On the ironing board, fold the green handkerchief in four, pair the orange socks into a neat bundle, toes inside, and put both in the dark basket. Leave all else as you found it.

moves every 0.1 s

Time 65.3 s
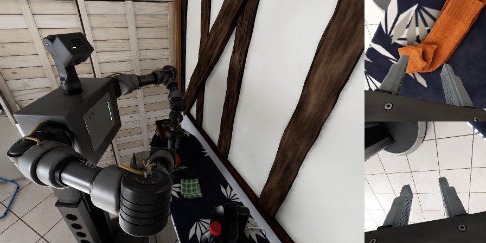C532 R471676358478598497591519463040e484579307 L486688472492598479574520565049e477589537

L496500517501536494500
L496499515501537495500e500493501
L496499515500537495503e499491500
L496499514500536496500e499491502
L495500515499536496500e495499506
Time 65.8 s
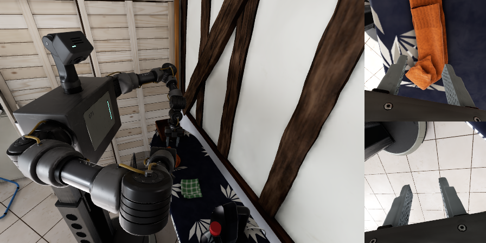C532 R471676358478598497591519463040e484579307 L484688480489598486599512510052e475585538

Re500501500 L495499516500537497500e493505508
L496498516499537497500e494502508
L496499516499537497500
L496499515499537498500
L496499514499537498500
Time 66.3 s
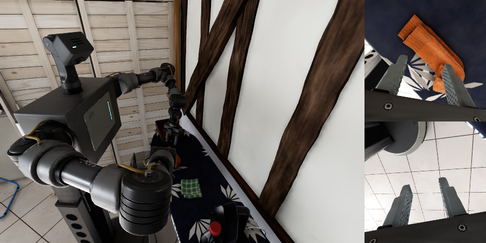C532 R471676358479598497591519463040e484579307 L482687487487599492587507451052e473586541

L496499515499537499500
L495500516498537499500e493505507
L496500515498534500500
L497500510499523500500
hold
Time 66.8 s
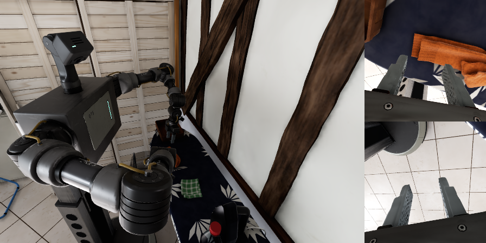C532 R471676358479598497591519463040e484579307 L480687494485599496552505415052e470586544

hold
hold
hold
L495513500495502501500
L490526500491504501500
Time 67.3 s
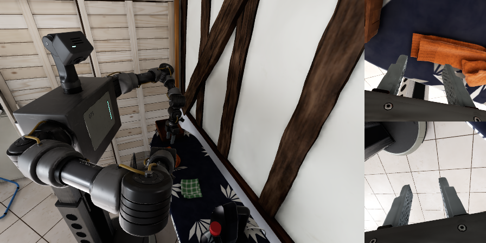C532 R471676358478598497591519463040e484579307 L479690493484598493550502413052e470587544

L488533501490505502500
L490528500491504501500
L494522499494503501500
L497517499496501500500
L499515499
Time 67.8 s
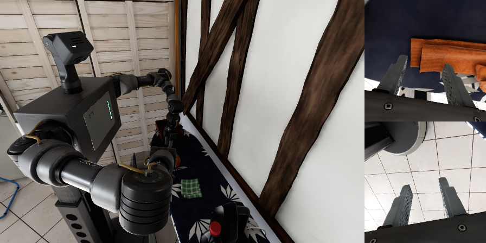C532 R471676358479598497591519463040e484579307 L476702493482597483546493411052e465596548

L499515500
L500514500
L500513500
L501508500
hold
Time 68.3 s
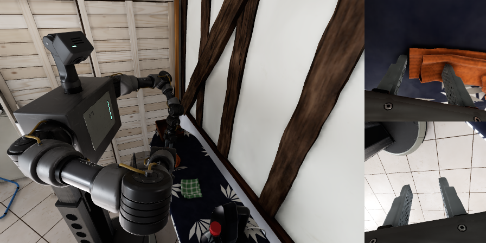C532 R471676358479598497591519463040e484579307 L476707493482597483546493411052e466600547

L500501500
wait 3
L500502500500500500492
L501502498
L501502497
L502502495500500500492
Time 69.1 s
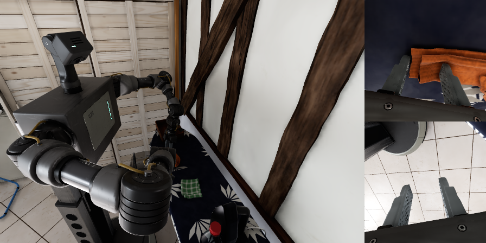C532 R471676358479598497591519463040e484579307 L476707493482597484546493411045e466601546

L502502495
L502501496500500500492
L502501496
L501502497500500500492
L502502496
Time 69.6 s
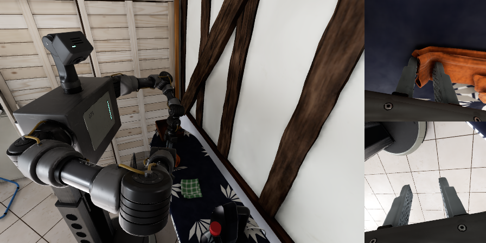C532 R471676358479598497591519463040e484579307 L477707491483597483545493411022e468601545

L501502497500500500492
L502502496
L501502497500500501494
L501502497e505500495
L501502497500500500497e506499494
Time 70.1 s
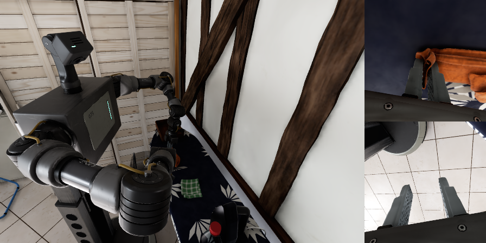C532 R471676358479598497591519463040e484579307 L477707489482597483545493411009e469601544

L502502496e505499495
L501502497500500500497e503500497
Le501503498
hold
hold
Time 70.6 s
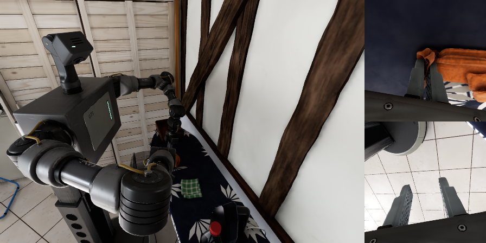C532 R471676358479598497591519463040e484579307 L478707488482597483545493411005e470601543

hold
hold
L501490498501500499500
L502478495503501498500
L505470489505504497500
L507471483508508496500
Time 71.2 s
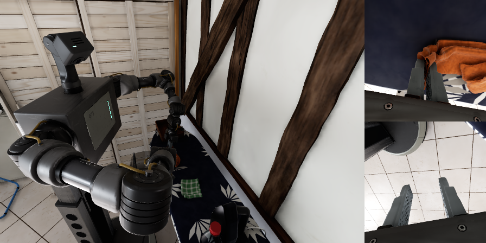C532 R471676358478598497591519463040e484579307 L479701487485598487544495410005e471597542

L511475475511514495500
L514479469513518494500e542482443
L515483465514521494500e544482428
L513486465515522494500
L509493467515522495500
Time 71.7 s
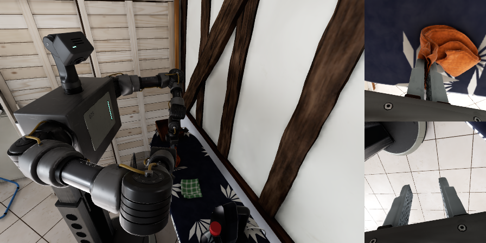C532 R471676358478598497591519463040e484579307 L485691473493599510516511402005e490588516

L503500471514521496500
L499507474513519497500e517500421
L496511475513519497500e510503419
L496513475513518497500e504504418
L495513476513517498500e498505424
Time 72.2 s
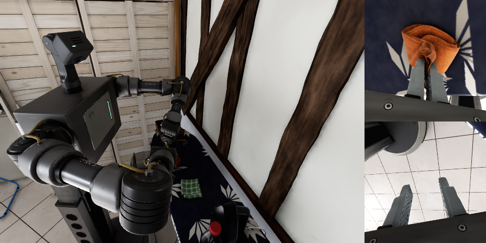C532 R471676358478598497591519463040e484579307 L486694459505594533485534407005e499589478

L497508485509511499500e496501448
L499502494
L500500500500501500500
hold
hold
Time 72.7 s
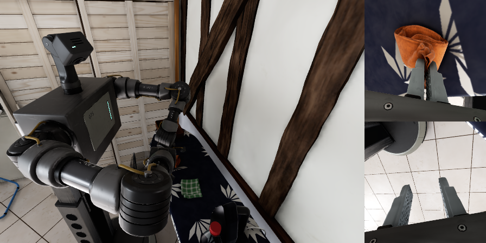C532 R471676358479598497591519463040e484579307 L485696455510591540477541412005e498589465

hold
hold
L498497496500500500514
L497495494500501499527
L496492491499501500500
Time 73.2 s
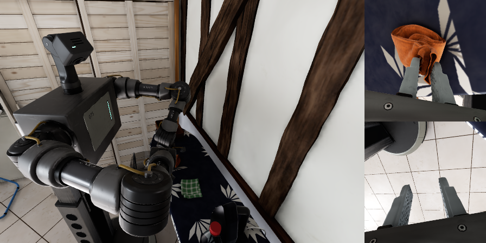C532 R471676358478598497591519463040e484579307 L485695454510591540477541412025e498589464

L496489488496501501514
L497482483492501504500
L499478479488504507500
L508482471488514510500
L519489463489526511503
